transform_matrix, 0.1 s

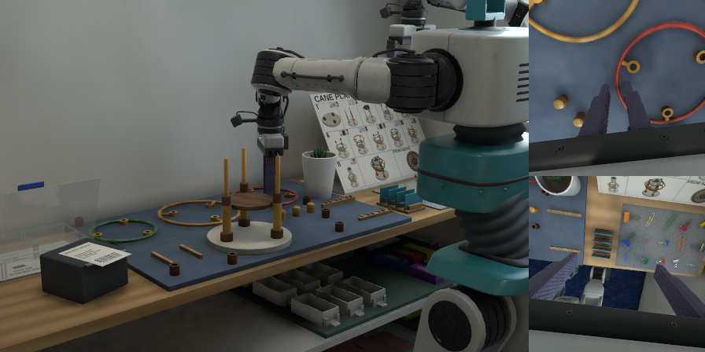R 435 -220 304, 0 0 -100, 0 -100 0, 128. L 583 127 44, 0 0 -100, 87 -49 0, 24. Base. Camera -804 1261 552, 75 -61 -25, -63 -78 0
right matrix: 1.000 0.000 0.000 0.435 0.000 -1.000 0.001 -0.220 0.000 -0.001 -1.000 0.304; gripper: 0.128
left matrix: 0.495 0.869 0.001 0.583 0.869 -0.495 -0.001 0.127 0.000 0.001 -1.000 0.044; gripper: 0.024
base: 0.000 0.000 0.000

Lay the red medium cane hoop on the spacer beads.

left matrix: 0.496 0.868 0.003 0.584 0.868 -0.496 0.000 0.126 0.001 0.003 -1.000 0.030
